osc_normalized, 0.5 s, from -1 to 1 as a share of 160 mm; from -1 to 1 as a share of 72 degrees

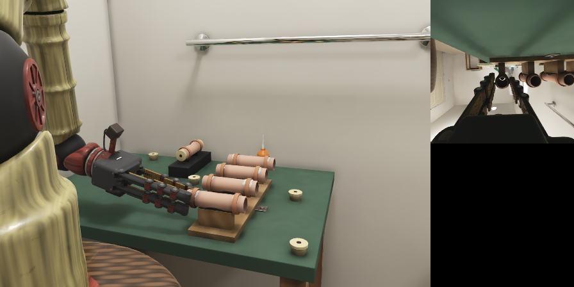R 414 -142 64, -37 -90 -24, 92 -38 0, 36. Camera -233 -183 336, 97 -3 -26, -4 -100 -2

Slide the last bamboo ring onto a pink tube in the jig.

[-0.004, -0.009, -0.006, 0.000, 0.000, 0.000, 0.60]
